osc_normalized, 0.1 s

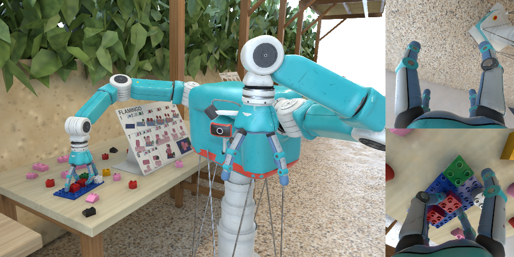R 565 -262 23, 1 1 -100, -54 84 0, 25, tips 0 -18 122, 76 0 121, 0 20 122, -76 0 121. L 402 432 274, 0 0 -100, 0 -100 0, 126, tips 0 73 123, 73 0 123, 0 -73 123, -73 0 123. Base. Camera 813 801 482, -56 -79 -24, -82 58 1

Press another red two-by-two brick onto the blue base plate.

[0.000, 0.000, 0.000, 0.000, 0.000, 0.000, 0.84, 0.000, 0.000, 0.000, 0.000, 0.000, 0.000, 0.000, 0.000, 0.000, 0.000, 0.000, 0.000, 0.000, 0.000, 0.000, 0.000, 0.000, 0.000, -1.00, 0.000, 0.000, 0.000, 0.000, 0.000, 0.000, 0.000, 0.000, 0.000, 0.000, 0.000, 0.000, 0.000, 0.000, 0.000]
